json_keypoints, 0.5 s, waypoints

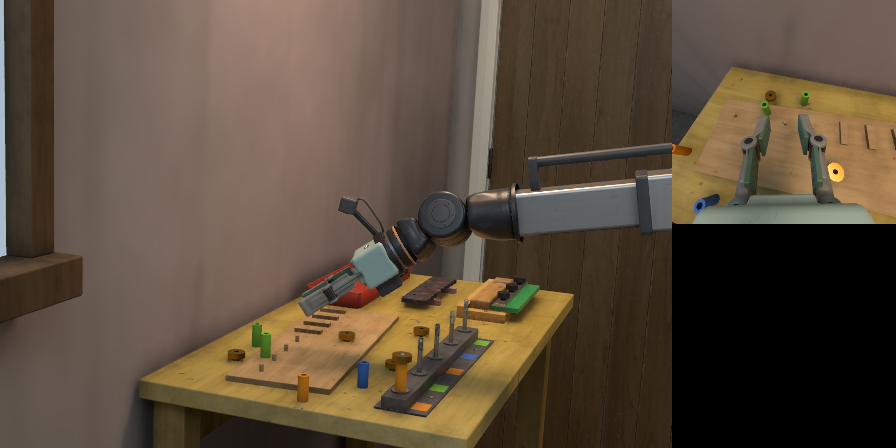R 959 121 864, 78 24 -57, 29 -96 0, 36. Camera 415 1450 1220, 35 -92 -17, -93 -37 4
{"arm": {"points": [865.1, 92.3, 933.1, 950.8, 148.0, 864.2, 967.2, 94.5, 864.1]}}

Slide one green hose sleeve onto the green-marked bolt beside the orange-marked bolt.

{"arm": {"points": [912.8, 142.3, 919.6, 997.3, 199.6, 850.6, 1014.8, 146.4, 850.6]}}
